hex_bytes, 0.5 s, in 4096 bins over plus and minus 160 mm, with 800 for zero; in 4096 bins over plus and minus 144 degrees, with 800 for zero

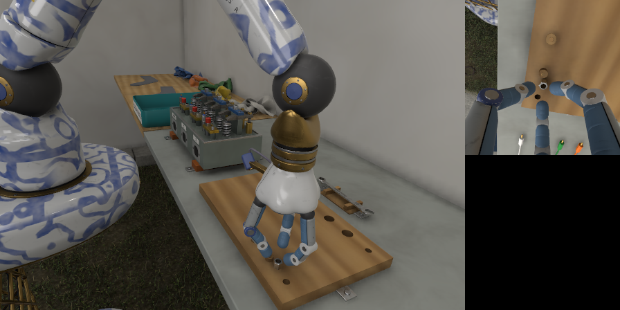R 87 314 351, 0 100 0, 99 0 12, 23, tips 0 -19 147, 17 10 147, -17 10 147. Base. Camera 354, 2 41 91, 100 -4 0

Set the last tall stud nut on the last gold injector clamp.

81B80A90C800800800D67800800800800800800800800800800800800
